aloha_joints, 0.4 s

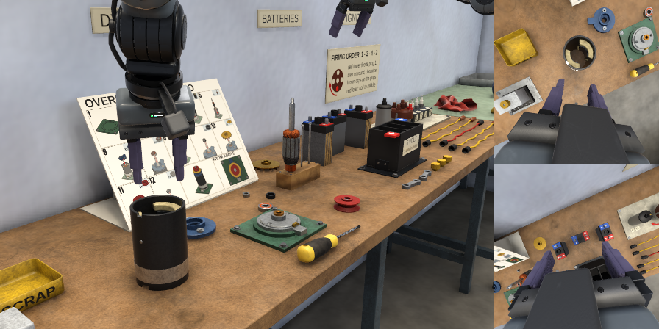R joints -5 -2 14 116 -18 -85 14, 467 -321 383, 42 -7 -91, -17 -99 0, 94. L joints -40 45 24 82 -54 -8 15, 218 560 219, 30 -20 -93, -54 -84 0, 47. Torso joints 774. Base. Camera -309 937 427, 65 -70 -30, -73 -68 -1
[-0.704, 0.789, 0.416, 1.434, -0.939, -0.146, 0.258, 0.50, -0.090, -0.030, 0.247, 2.022, -0.311, -1.487, 0.237, 1.00, 0.774, 0.000, 0.000, 0.000]

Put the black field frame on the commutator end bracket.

[-0.616, 0.774, 0.321, 1.311, -0.890, -0.126, 0.185, 1.00, -0.090, -0.032, 0.249, 2.023, -0.312, -1.488, 0.235, 1.00, 0.774, 0.000, 0.000, 0.000]
